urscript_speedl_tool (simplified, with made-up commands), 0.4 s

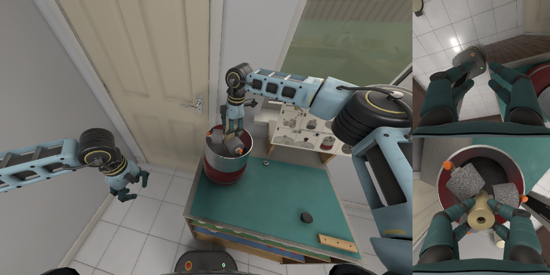R 102 403 424, 0 100 -1, 27 -1 -96, 18, tips 20 -17 130, 19 17 130, -19 16 130, -19 -16 130. L -244 464 196, 0 100 0, 50 0 87, 26, tips 18 21 131, 19 -21 131, -19 -21 131, -19 21 131. Base. Camera 1543, 0 73 68, 100 0 0

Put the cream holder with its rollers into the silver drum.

right: speedl(in_tool([0.002, 0.000, 0.009, 0.00, 0.00, 0.00]), a=5)
right: rq_move(248)
right: set_thumb([0.000, 0.000, 0.000])
right: set_index([0.000, 0.000, 0.000])
right: set_middle([0.000, 0.000, 0.000])
right: set_ring([0.000, 0.000, 0.000])
left: speedl(in_tool([0.000, 0.000, 0.000, 0.00, 0.00, 0.00]), a=5)
left: rq_move(196)
left: set_thumb([0.000, 0.000, 0.000])
left: set_index([0.000, 0.000, 0.000])
left: set_middle([0.000, 0.000, 0.000])
left: set_ring([0.000, 0.000, 0.000])
set_base([0.000, 0.000, 0.000])
